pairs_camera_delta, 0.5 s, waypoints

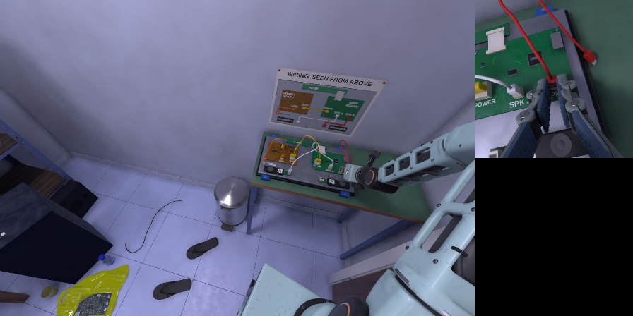R 472 53 836, 18 -5 98, 97 19 -17, 11. Base. Camera 740, 0 -63 -77

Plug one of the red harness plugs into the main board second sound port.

position x=+0 y=+1 z=-1 rotation rx=-1.0 ry=-0.4 rz=+0.3 grip=-11 | base forward=+0 left=+0 turn_left=+0.0
